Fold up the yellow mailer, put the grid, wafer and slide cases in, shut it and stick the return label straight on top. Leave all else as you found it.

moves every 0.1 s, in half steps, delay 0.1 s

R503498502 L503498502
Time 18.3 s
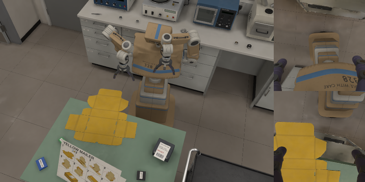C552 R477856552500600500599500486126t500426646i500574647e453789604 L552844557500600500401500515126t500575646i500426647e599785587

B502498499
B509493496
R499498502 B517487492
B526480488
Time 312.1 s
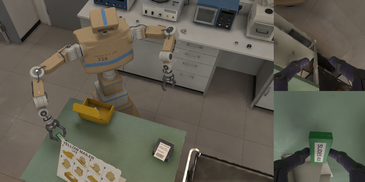C552 R369890446536587465570500571031t500476646i500524646e334813524 L563875544512598486592494539039t500528646i500473646e564789604

R529418532e492460512
R536398539503502502500t500508498i500489497
R538400540503504502500t500510498i500486496
R541404540503504502500t500511497i500484495
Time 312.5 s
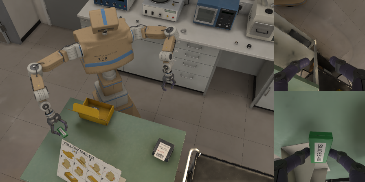C552 R376873452534587465572500570031t500476646i500523646e331805527 L563875544512598486592494539039t500528646i500473646e564789604

R543406543506504502500t500513496i500481494
R548408547506504502500t500514495i500479492
R552410552505504503500t500516494i500477491
R555418554505504503500e524448500
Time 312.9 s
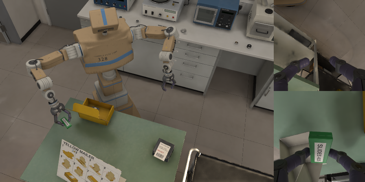C552 R385855461532589466574499567030t500476646i500523646e332798528 L563875543512598487592494539039t500528646i500473646e564789604

R559422556505504503500e528434505
R562428561505506503500e532430507
R566436566506506502500e535432509
R569448570506506502500e539440507
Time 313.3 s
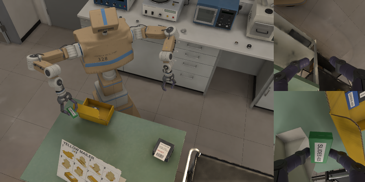C552 R398841472529590468577499564030t500477646i500523646e337785530 L563875544512598487592494539039t500528646i500473646e564789604

R569458573505506503500e545442508
R573466578507508504500e552442509
R573476581508508503500e557448505
R572496580509510504500e560460497
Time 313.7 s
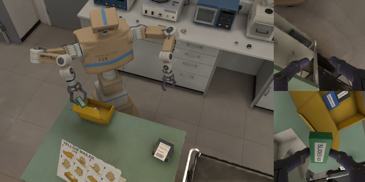C552 R412834487524592470580498560030t500477646i500523646e346773532 L563875544512598487592494539039t500528646i500473646e564789604

R568520575510514507500e568470488
R557554555510514507500e569492476
R545580533508512506500e562512465
R535598516507510504500e558528457
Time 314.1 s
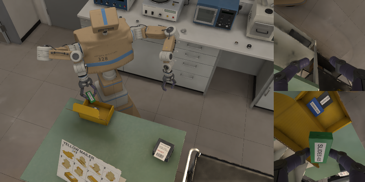C552 R424844498517595473586499552030t500477646i500523646e360770528 L563875544512598486592494539039t500528646i500473646e564789604

R530600508505508503500e558536457
R531602504506508502500e557550454
R531598501504506501500e556558456
R531600501503506502500
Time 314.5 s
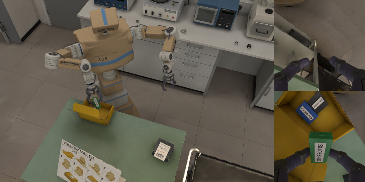C552 R431865499513596476589499546030t500477646i500523646e371779519 L563875544512598486592494539039t500528646i500473646e564789604

R528596502502506501500
R518562502
R504522501
hold
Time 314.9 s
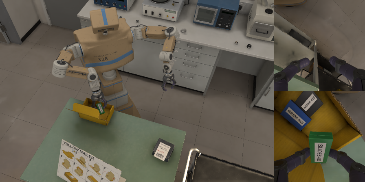C552 R435879499511597477590500544030t500477646i500523646e379787514 L563875544512598486592494539039t500528646i500473646e564789604

Rt500510497i500484495
Rt500506498i500490497
hold
R498498499
R497498498
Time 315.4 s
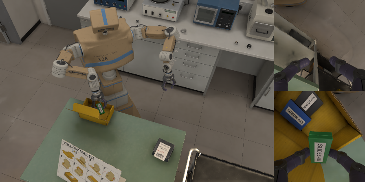C552 R435879499512597477590500544031t500475646i500523646e378787514 L563875544512598486592494539039t500528646i500473646e564789604

hold
hold
hold
R495530504
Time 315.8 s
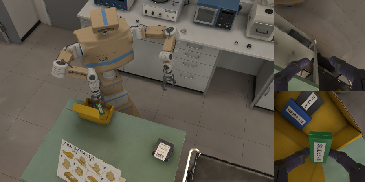C552 R435879498512597477590500544031t500475646i500523646e378787514 L563875544512598486592494539039t500528646i500473646e564789604

R494560506500498500500
R495576504t500508498i500489497
R498574503t500510498i500486496e519546486
R498570503t500512497i500484495
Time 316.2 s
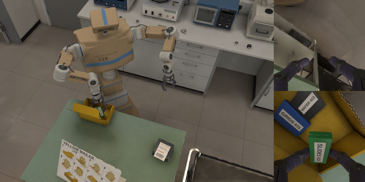C552 R434893499512597477589500545031t500476646i500523646e381796511 L563875544512598486592494539039t500528646i500473646e564789604

R498558503t500513496i500482494
R498542503t500515495i500479492
R498532503t500516494i500477491
R497524501t500513495i500480493
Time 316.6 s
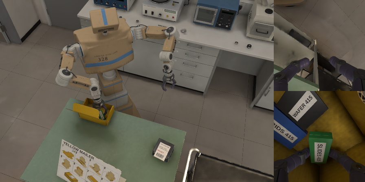C552 R434904499512597477589500545030t500476646i500523646e383803509 L563875544512598486592494539039t500528646i500473646e564789604

R497522501t500508497i500488496
R499514502t500506498i500490497
Rt500507499i500489497
R498506503t500509498i500486496
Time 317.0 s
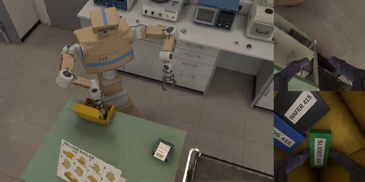C552 R434906499512596476590500545031t500476645i500523645e383805509 L563875544512598486592494539039t500528646i500473646e564789604

Rt500511497i500484495
Rt500509498i500487496
Rt500503499i500496499
Rt500499500i500501500
Rt500496500i500503500
Rt500494500i500505500
Rt500490501i500509501
Rt500489502i500511502
Rt500488502i500513502
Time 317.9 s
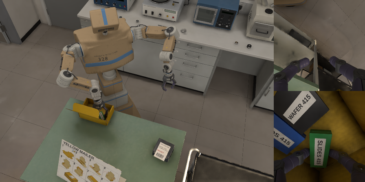C552 R434906499512597477589500545035t500474644i500525644e383805509 L563875544512598486592494539039t500528646i500473646e564789604

Rt500488502i500513502
Rt500489502i500512502
Rt500490502i500511502
hold
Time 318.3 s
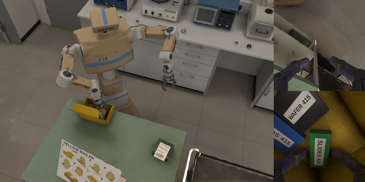C552 R434906499512596477590500545052t500465646i500534646e383805509 L563875544512598486592494539039t500528646i500473646e564789604

R496504502i500509502
R496488502t500500501i500499501
R496468502t500508499i500490499
R499448502500500500500t500518496i500477495
R498434503t500524493i500467489e493454510
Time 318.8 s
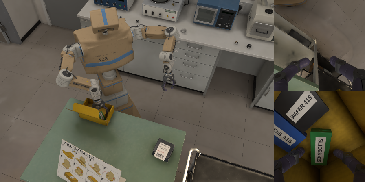C552 R434902499512597477589500545046t500468646i500531646e382802510 L563875543512598487592494539039t500528646i500473646e564789604

R499424502t500495501i500507501e491446513
R497420501
R499418502
R499420502
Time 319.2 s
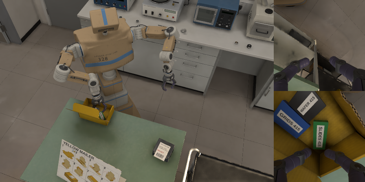C552 R434887499512597477589500545042t500469646i500528646e379790513 L563875544512598486592494539039t500528646i500473646e564789604

R499450502
R499480502
hold
hold
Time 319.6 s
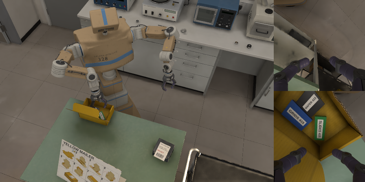C552 R434878499512597477589500545050t500466646i500533646e378787514 L563875544512598486592494539039t500528646i500473646e564789604

R507466504501490488500t500505500i500490500 L493496493492510509500t500495500i500504501
R514434507503482478500 L487494484483518518500
R516422508502478472500t500505500i500495500 L483492482478522522500t500498499i500501500
R518426505500478471500t500506500i500496500e434490516 L485492480476522522500t500493498i500509498
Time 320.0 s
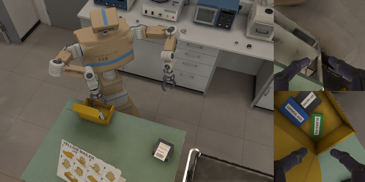C552 R436870500523595479585491552039t500470646i500526646e368785516 L561874541503598479595504532032t500524646i500476647e568792609

R520434499499478473500t500506499 L487494479476522522500t500499500i500501500
R523436494500476471500t500507498i500490498 L487494479474522521500
R525442488500476471500t500501500i500499500 L486494478475522519500
R524448485498478470500t500508498i500489497 L484494477473522518500
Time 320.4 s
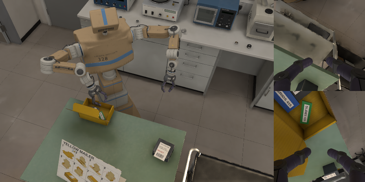C552 R442857499544588484572475565026t500477645i500520646e356785519 L558873536484592464596523514028t500522646i500478647e573797616

R521452480497480472500t500499501i500503501 L484494477472522520500t500501500
R517454478497480472500 L486496481472520517500
R515454471497480469500 L487494479471520519500
R510456468495480468500 L486494478471520519500
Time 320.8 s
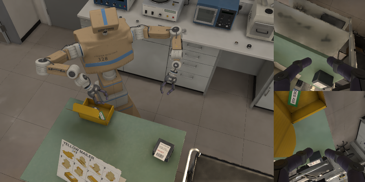C552 R446848495561579490558465574025t500478646i500520646e351789519 L555873531468582453594534497030t500523646i500477647e575802620

R502456465492482468500 L486494478470518516500
R496454463492482468500i500501500 L485496480468516515500
R493454464494482469500 L485496480468516515500
R492456461492482468500 L483496479467518517500
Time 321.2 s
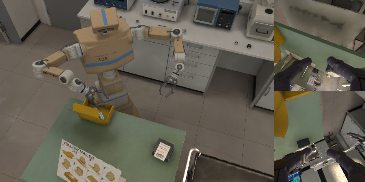C552 R447837487579561497536458583029t500477646i500523646e343796520 L552872526451564442587543474030t500524646i500477647e577811623

R492460461492484468500 L486496478467516517500
R492466461492486468500 L486496478467514517500
R492470461492486466500 L484496477466514515500
R495474461492486466500 L484496477466512515500
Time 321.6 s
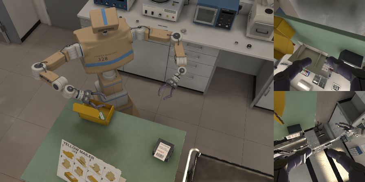C552 R446829479590543503517457589029t500477646i500523646e342802520 L548871520437544436577544454030t500524646i500477647e576820620

R500480461491486467500 L484496477466512515500
R502486465490488469500 L485498480467510514500
R502492479493494478500 L489498488477506509500
hold
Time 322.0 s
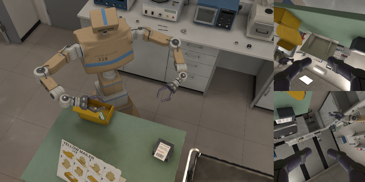C552 R446826471597523510499461592029t500477646i500523646e345809517 L545870515428523434569539439030t500524646i500477647e574830616

hold
hold
hold
L499498502
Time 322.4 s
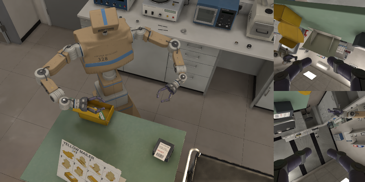C552 R446825471597521510499462592029t500477646i500523646e345809517 L545870515428521434568538438030t500524646i500477647e574831616

hold
L499498502
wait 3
B500500497
B501502489
B502504477
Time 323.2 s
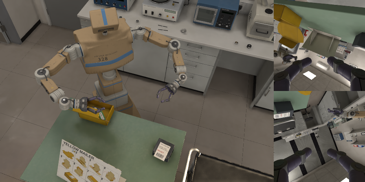C552 R446825470597521509499462592029t500477646i500523646e344809518 L545870514428521434568538437030t500524646i500477647e574831614

B503506465
B504507453
B505509444
B506510435
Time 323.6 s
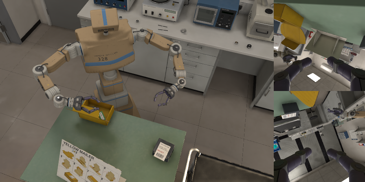C552 R433825470598521498510462592029t500477646i500523646e336809530 L536870503421521442561538430030t500524646i500477647e576831597

B507511427
B508512422
B508513419
B508513417
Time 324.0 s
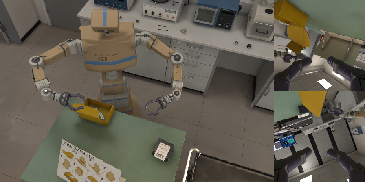C552 R411825473596521481526462589029t500477646i500523646e328809547 L519870487412521458547538421030t500524646i500477647e575831575

B507513417
B507512423
B507511427
L501498503 B506510434
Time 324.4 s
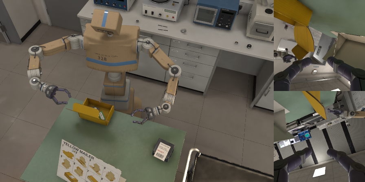C552 R385825483589521459546462580029t500477646i500523646e321809574 L493870471404521479527538412030t500524646i500477647e568831544

B505509441
B504507453
R502496504 B504506463
B502504475
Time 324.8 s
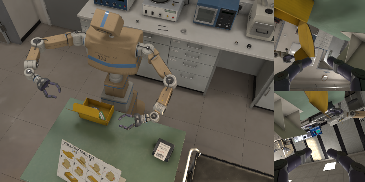C552 R366825494580521444560462571029t500477646i500523646e320809597 L470870464402521497511538408030t500524646i500477647e557831520

B501502488
hold
hold
hold
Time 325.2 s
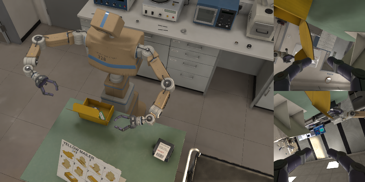C552 R363825497578521441562462569029t500477646i500523646e320809600 L466870463402521500508538408030t500524646i500477647e555831517

R503540502 B500500500
R504584501
R504606501
R506606502
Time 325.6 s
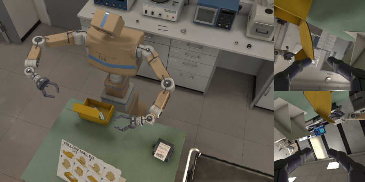C552 R364834497578521441562462569029t500477646i500523646e320813599 L466870463402521500508538408030t500524646i500477647e555831517

R508608503500498500500
R506608502
R506606502
R506596502
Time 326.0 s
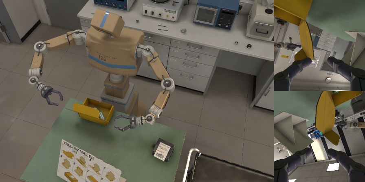C552 R365859496579521442561462569029t500477646i500523646e323826595 L466870463402521500508538408030t500524646i500477647e555831517

R503562502
hold
hold
hold
